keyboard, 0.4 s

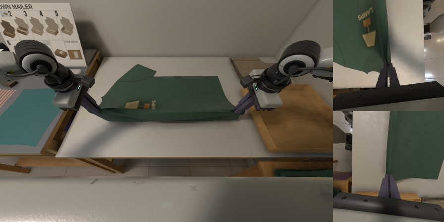R 301 421 290, 0 99 14, 1 -14 99, 3. L -294 420 289, 0 99 13, 0 13 -99, 6. Base. Head 0 56. Camera 1308, 0 83 56, 100 0 0

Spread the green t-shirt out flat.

R> f26 s29 i2 x3 L> f25 s29 i2
